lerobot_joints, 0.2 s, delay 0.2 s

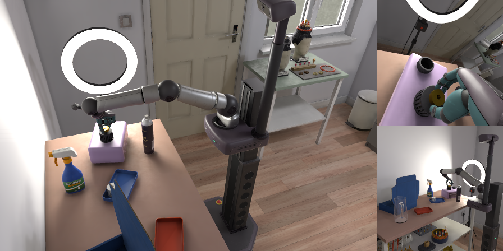R joints -2 65 -24 37 -12 96 113, 665 -165 1176, 0 0 -100, -57 -82 0, 34, tips 16 20 125, 24 69 126, 6 68 126, -10 40 66, -21 39 60. Torso joints 873. Base. Camera 736 1144 2120, -30 -75 -59, -93 36 2
{"j1.pos": -1.8, "j2.pos": 64.6, "j3.pos": -23.8, "j4.pos": 36.9, "j5.pos": -12.1, "j6.pos": 95.7, "j7.pos": 113.2, "grip.pos": 35, "thumb_x.pos": 15.5, "thumb_y.pos": 20.2, "thumb_z.pos": 124.6, "index_x.pos": 24.1, "index_y.pos": 69.4, "index_z.pos": 125.6, "middle_x.pos": 5.9, "middle_y.pos": 68.1, "middle_z.pos": 125.6, "ring_x.pos": -10.1, "ring_y.pos": 39.8, "ring_z.pos": 65.7, "little_x.pos": -21.5, "little_y.pos": 38.9, "little_z.pos": 59.6, "t1.pos": 873.5, "forward.pos": 0.0, "left.pos": 0.0, "turn_left.pos": 0.0}

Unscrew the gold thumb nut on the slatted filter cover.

{"j1.pos": -5.3, "j2.pos": 48.0, "j3.pos": -19.3, "j4.pos": 67.5, "j5.pos": -25.4, "j6.pos": 58.4, "j7.pos": 87.4, "grip.pos": 15, "thumb_x.pos": 16.5, "thumb_y.pos": 42.7, "thumb_z.pos": 118.8, "index_x.pos": 22.9, "index_y.pos": 56.6, "index_z.pos": 122.3, "middle_x.pos": 5.9, "middle_y.pos": 58.9, "middle_z.pos": 121.7, "ring_x.pos": -10.1, "ring_y.pos": 40.3, "ring_z.pos": 63.2, "little_x.pos": -21.0, "little_y.pos": 39.4, "little_z.pos": 57.1, "t1.pos": 871.8, "forward.pos": 0.1, "left.pos": -0.1, "turn_left.pos": 0.0}
